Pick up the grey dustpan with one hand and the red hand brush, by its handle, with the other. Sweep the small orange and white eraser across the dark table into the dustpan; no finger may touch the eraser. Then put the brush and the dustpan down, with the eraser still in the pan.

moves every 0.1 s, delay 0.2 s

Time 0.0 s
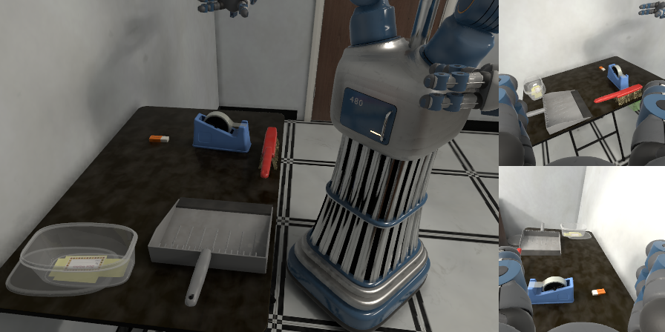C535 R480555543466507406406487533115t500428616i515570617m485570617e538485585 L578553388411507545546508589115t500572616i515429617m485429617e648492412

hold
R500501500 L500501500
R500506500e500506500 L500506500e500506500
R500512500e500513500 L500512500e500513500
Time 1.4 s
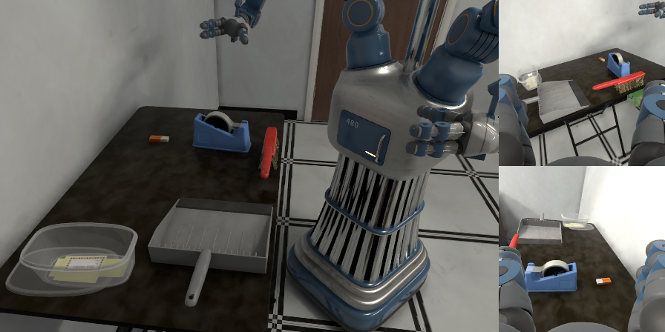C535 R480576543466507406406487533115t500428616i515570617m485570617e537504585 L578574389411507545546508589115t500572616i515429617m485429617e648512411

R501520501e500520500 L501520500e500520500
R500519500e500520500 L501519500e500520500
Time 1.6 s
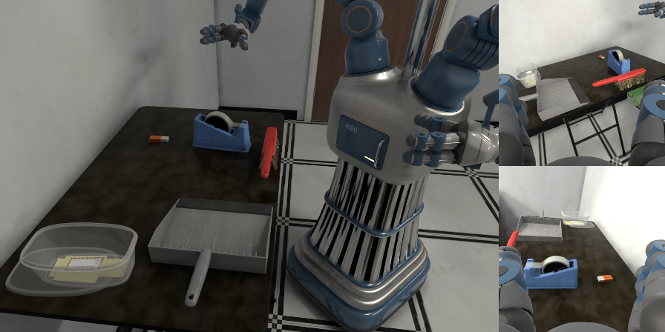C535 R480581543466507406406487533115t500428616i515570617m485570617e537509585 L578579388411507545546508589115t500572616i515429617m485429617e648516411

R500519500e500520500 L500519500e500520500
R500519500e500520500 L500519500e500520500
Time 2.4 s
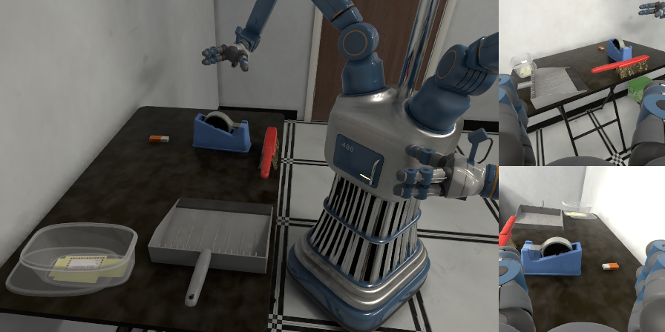C535 R480598543466507406406487533115t500428616i515570617m485570617e537526585 L578596388411507545546508589115t500572616i515429617m485429617e648534411

hold
hold
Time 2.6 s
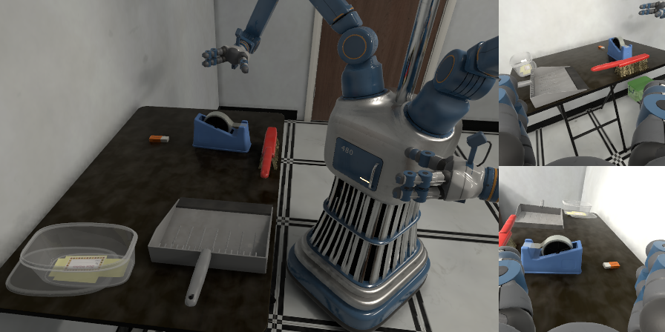C535 R480598543466507406406487533115t500428616i515570617m485570617e538529585 L578596388411507545546508589115t500572616i515429617m485429617e648536412

hold
R500500498 Li500501500m500501500
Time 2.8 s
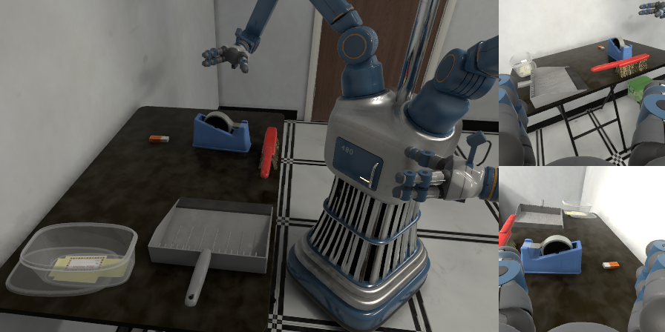C535 R480598543466507406406487533115t500428616i515570617m485570617e538528585 L578596388411507545546508589115t500572616i515429617m485429617e648536412

R496501492500502497500t500505500i500494500m500494500 L496501499500499499500t500495500i500506500m500506500
R491503483499504493500t500511500i500488500m500488500 L490503498500498498500t500488500i500512500m500512500
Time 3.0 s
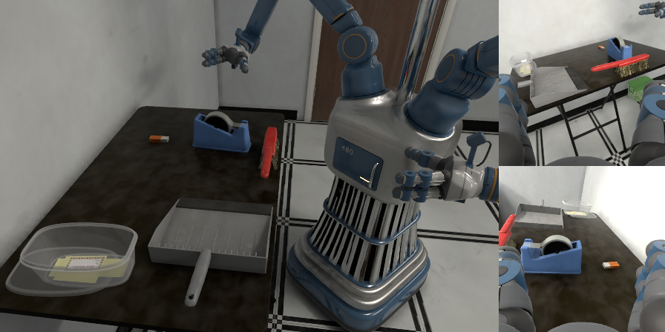C535 R480598543466507406406487533115t500428616i515570617m485570617e538528585 L578596388411507545546508589115t500572616i515429617m485429617e648536412

R486504472499506490500t500511500i500489500m500489500 L484505496499498496500t500488500i500512500m500512500
R482505465499508487500t500510499i500490499m500490499 L479506495499498495500t500489499i500511499m500511499
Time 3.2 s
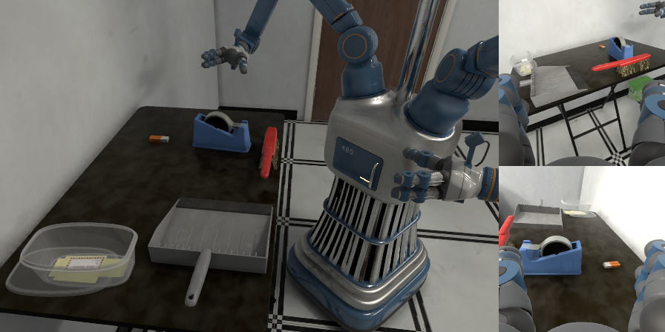C535 R479599541464508407407490535114t500431616i515567618m485567618e538528584 L577597388411508544545508589114t500570616i515433618m485433618e648536412

R479505463499510485500t500510499i500490499m500490499 L474508494499496494500t500490499i500511499m500511499
R478505464499511485500t500511500i500489500m500489500 L471509493498495493500t500489500i500511500m500511500
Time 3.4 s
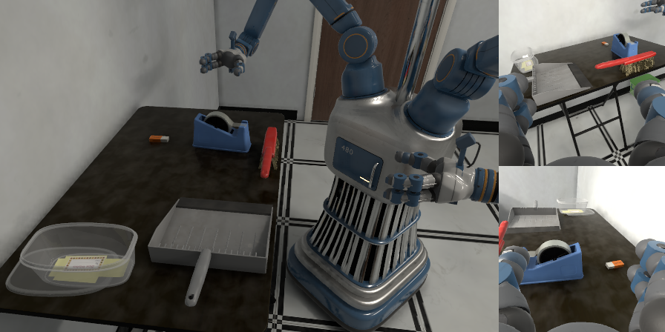C535 R475600534461511409408499539099t500438616i515560618m485560618e537528582 L573598387410511543544507590098t500561616i515441618m485441618e646536412

R477504467499511485500t500511500i500488500m500488500 L469509492498495492500t500488500i500512500m500512500
R476503471499511485500t500512500i500488500m500488500 L469510492498496492500t500488500i500512500m500512500
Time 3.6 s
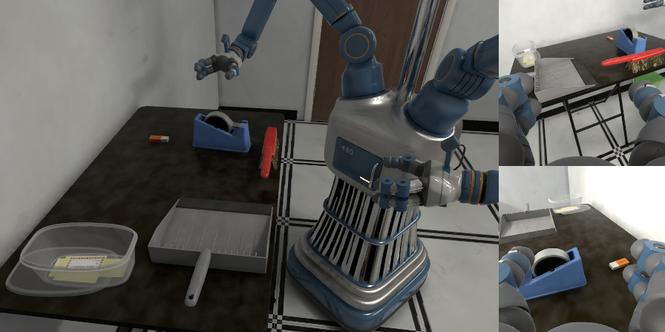C535 R471601525455515412412510546088t500444616i515554617m485554617e536527579 L567600385410516540541505591087t500556616i515447617m485447617e643536411

R476503474500512485500t500502500i500498500m500498500 L469509492498495492500t500488500i500512500m500512500
R476503476501513486500t500510499i500492499m500492499 L470509493499495492500t500488500i500512500m500512500
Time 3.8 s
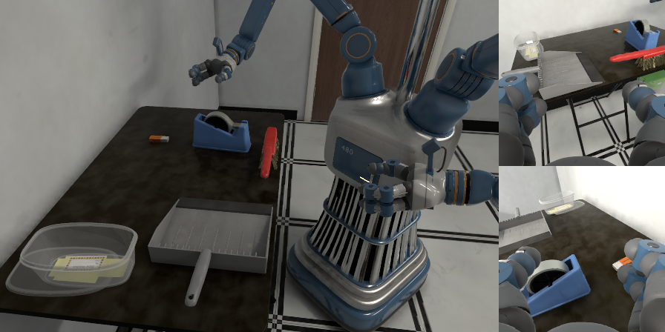C535 R465602518450520416418520553075t500450616i515548618m485548618e535527576 L559602383410522537539504592074t500549616i515453617m485453617e640537411

R475502479501513486500t500503500i500496500m500496500 L470509493499495493500t500497500i500502500m500502500
R474501482501513486500t500505499 L469509492498495493500t500490498i500508499m500508499
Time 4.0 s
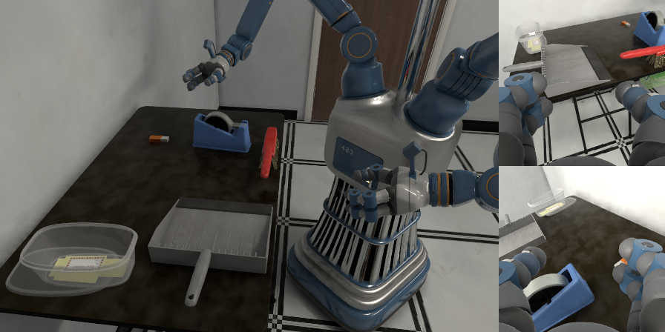C535 R460603512445526421426529561069t500453616i515545618m485545618e534526573 L552604382410528533536503593061t500543616i515459617m485459617e636538411

R474500485501513487500t500514497i500488498m500488498 L469509492498495492500t500496500i500504500m500504500
R474500487501513488500t500501500i500499500m500499500 L469509492498495492500t500494499i500505499m500505499
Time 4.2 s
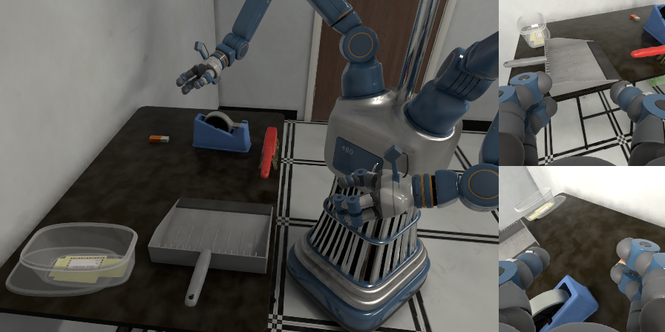C535 R454603508441533427436536568062t500457616i515541617m485541617e532526569 L546606380411533530532501595054t500539616i515463617m485463617e632539411

R474500490502513487500i500501500m500501500 L469509493498495493500t500487496i500512497m500512497
R474500491502513487500 L469510493499495493500t500497500i500502500m500502500
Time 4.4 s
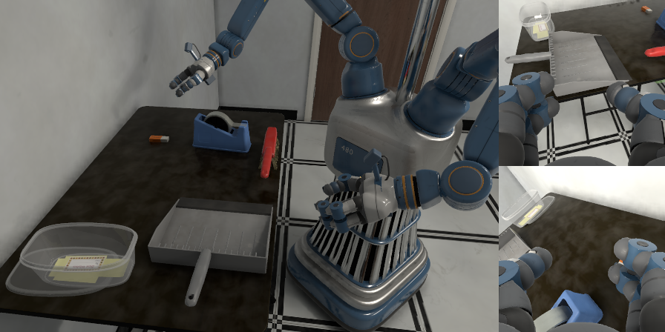C535 R448603504438540433447541574052t500462615i515537617m485537617e531526566 L539609378412539526529501596047t500535616i515466617m485466617e627540411

R476499492502513488500 L469509492499496492500t500492498i500507499m500507499
R478499491501513488500 L469509492498496492500t500506502i500496501m500496501
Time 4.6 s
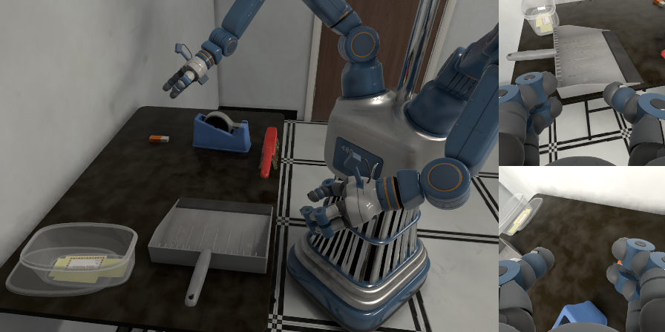C535 R443603502436547440459545579055t500460616i515538617m485538617e530527563 L531611376413544523526500597037t500530614i515470616m485470616e622542411

R480499491501514487500 L469509492498495493500
R483500490501514487500 L469509493498495493500t500506502
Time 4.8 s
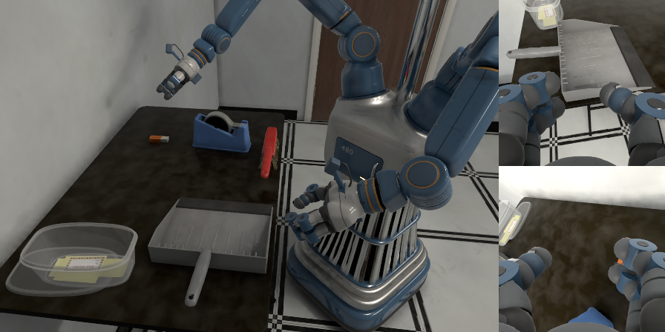C535 R437603499435554447471547583058t500459616i515540617m485540617e528528561 L524613374416550520523499597034t500528614i515472616m485472616e616544412

R486499489500514488500 L470509492498495493500
R488499488499514488500 L471508492498495493500
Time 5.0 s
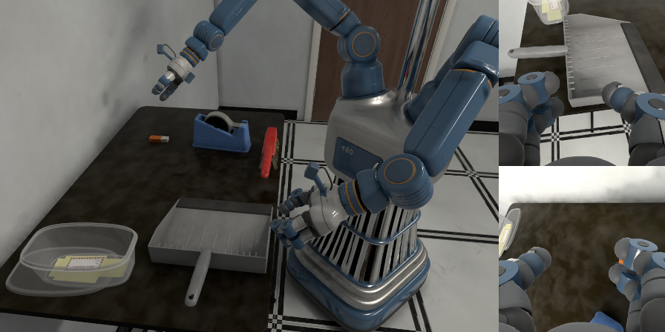C535 R433603497435561454485549586059t500458616i515540617m485540617e526531558 L517615372418554516519499598040t500532615i515469617m485469617e610547413

R491499488499513488500 L475507493499496494500
R495499488498513488500 L479506495499497495500
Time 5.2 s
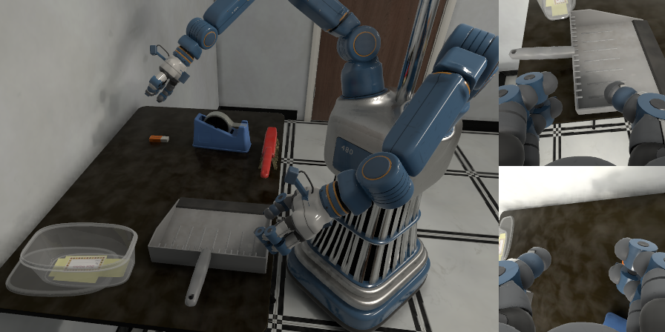C535 R430603494437567461499550587059t500458616i515540617m485540617e524533555 L511617370420559513516500599043t500534616i515468617m485468617e603551415

R499499487497514488500e496506477 L485505497499497496500
R502499486497514489500 L490503498499498497500
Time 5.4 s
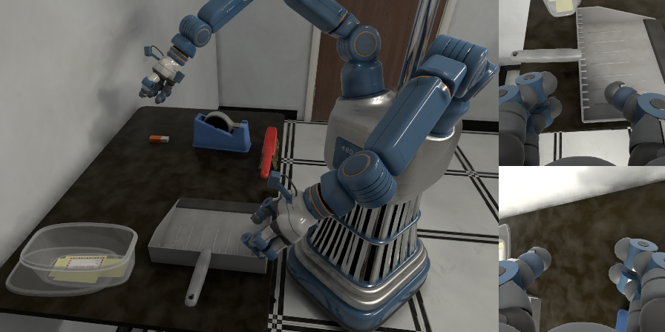C535 R428603492440573467513550586059t500458616i515540617m485540617e522535551 L505619369423563511513500599044t500534616i515468617m485468617e597556417

R506499486498514490500 L495501499
R509499486498515490500
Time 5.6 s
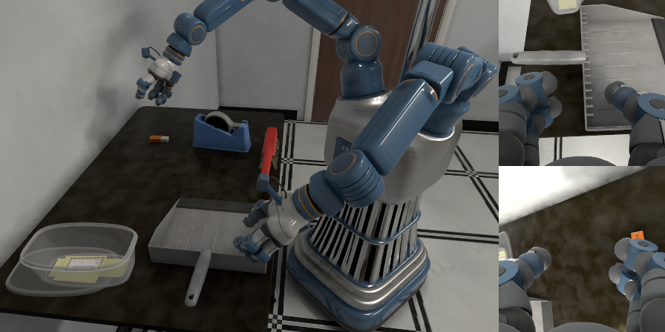C535 R428603489444578471527550582059t500458616i515540617m485540617e521536546 L502620368425565509511500599044t500534616i515468617m485468617e594560418

R514499486498516491500
R518499486500517492500
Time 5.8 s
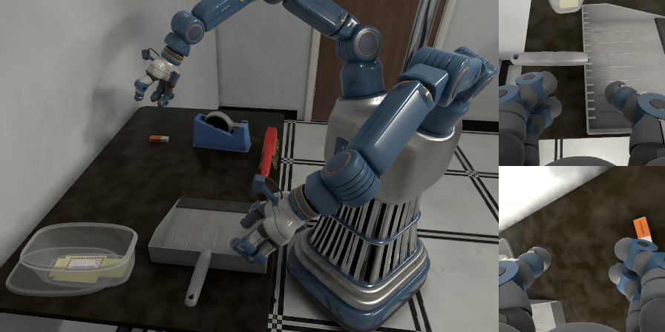C535 R430603485447581476540549578059t500458616i515540617m485540617e520537541 L501620368425566508511500599044t500534616i515468617m485468617e592562418

R521499486501517493500
R523499486501517494500
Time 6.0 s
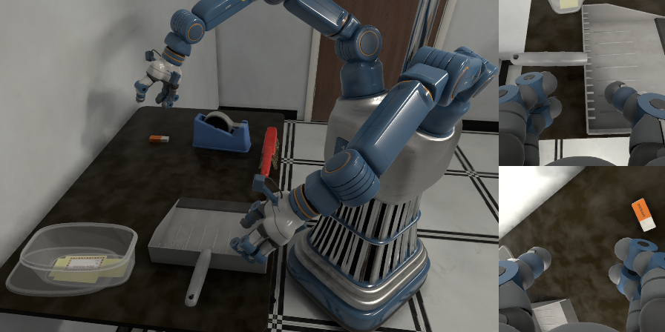C535 R433603482450585482553546571059t500458616i515540617m485540617e521537537 L501620368425566508511500599044t500534616i515468617m485468617e592562418

R526499487502517494500
R529499487503517494500
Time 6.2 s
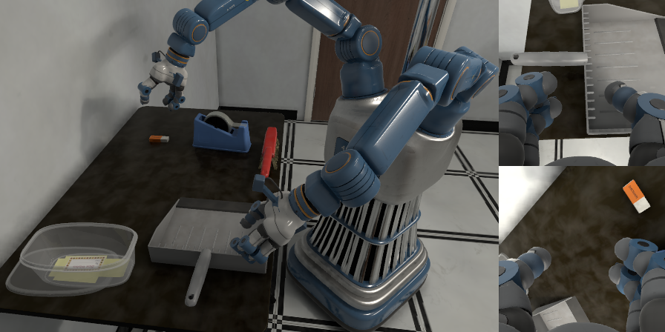C535 R438603479453587489564543564059t500458616i515540617m485540617e523536532 L501620368425566508511500599044t500534616i515468617m485468617e592562418

R531499487504517495500
R531500487505518496500
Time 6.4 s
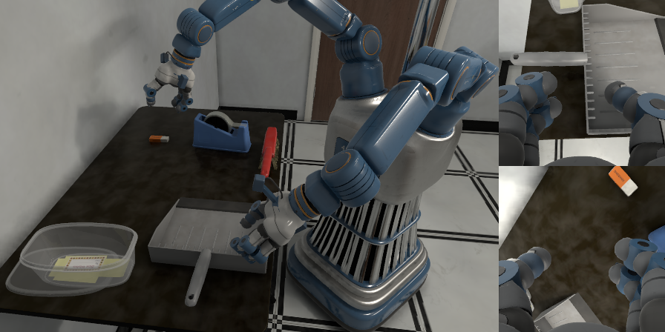C535 R444602476456590496574539555059t500458616i515540617m485540617e525535527 L501620368425566508511500599044t500534616i515468617m485468617e592562418

R532500488505518496500
R534499488505517497500
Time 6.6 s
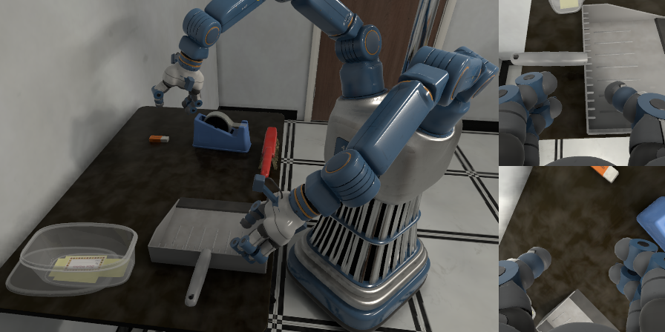C535 R451602473459591505582534546059t500458616i515540617m485540617e528534523 L501620368425566508511500599044t500534616i515468617m485468617e592562418

R535499488506517497500
R535499488506517496500
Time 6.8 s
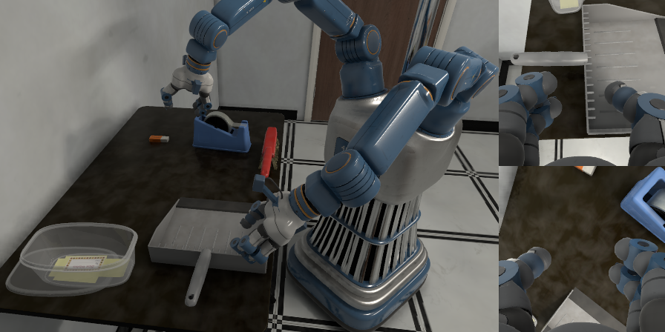C535 R458602471463592514588531535059t500458616i515540617m485540617e530534518 L501620368425566508511500599044t500534616i515468617m485468617e592562418

R535499488506517497500
R535500488506517497500
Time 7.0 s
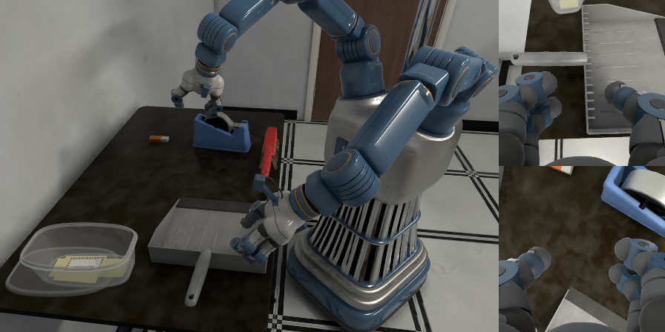C535 R466602468467592523593527525059t500458616i515540617m485540617e533533513 L501620368425566508511500599044t500534616i515468617m485468617e592562418

R535500488506518497500
R535501488506518498500e511510476
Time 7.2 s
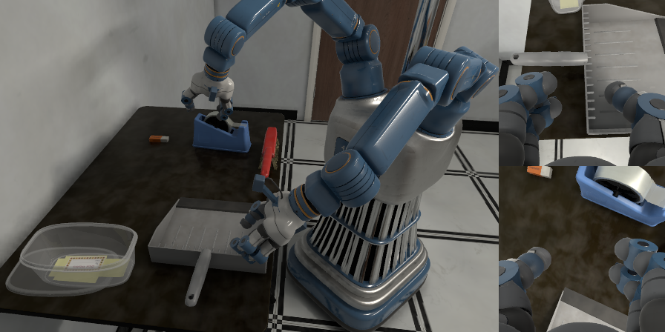C535 R474602465472591531596524514059t500458616i515540617m485540617e535534509 L501620368425566508511500599044t500534616i515468617m485468617e592562418

R535503488507517499500
R535505487507517500500
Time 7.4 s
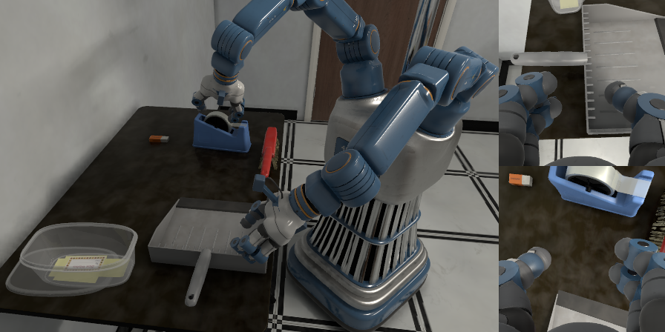C535 R482602463479590538597522501059t500458616i515540617m485540617e537536504 L501620368425566508511500599044t500534616i515468617m485468617e592562418

R533508487507517502500
R531511487507516503500
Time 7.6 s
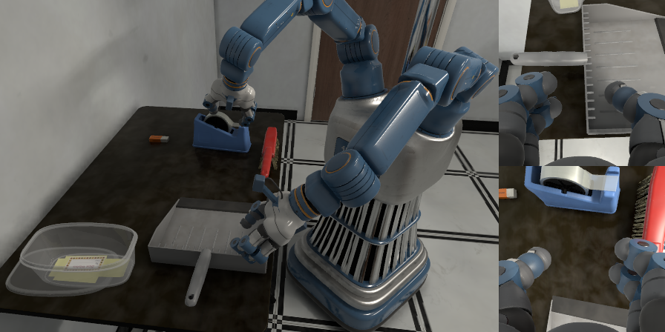C535 R490603460485588546597522489059t500458616i515540617m485540617e540538499 L501620368425566508511500599044t500534616i515468617m485468617e592562418

R531513486507516505500e506519481
R530515486507516506500
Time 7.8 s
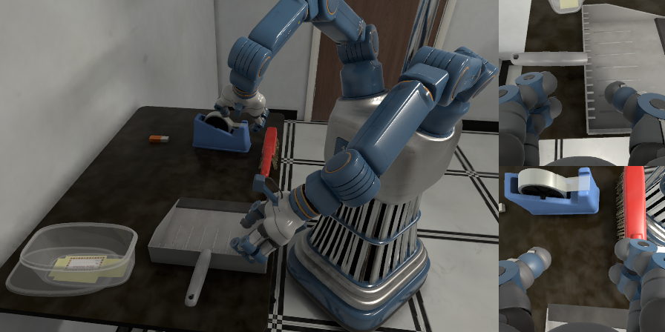C535 R497605457489585552594525478059t500458616i515540617m485540617e542542494 L501620368425566508511500599044t500534616i515468617m485468617e592562418

R527516487507514507500
R524516488507512507500
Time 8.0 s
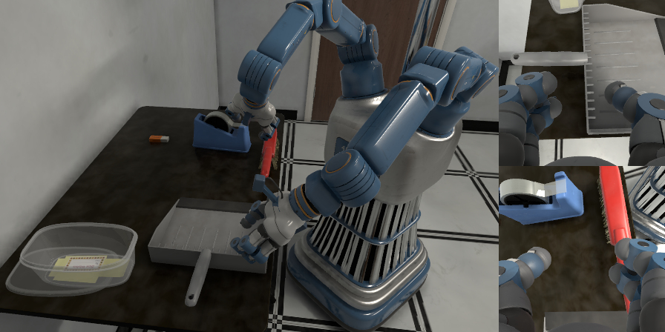C535 R504608454493582557590531468059t500458616i515540617m485540617e544546490 L501620368425566508511500599044t500534616i515468617m485468617e592562418

R518512491505510506500
R511508495503507504500 L500499500
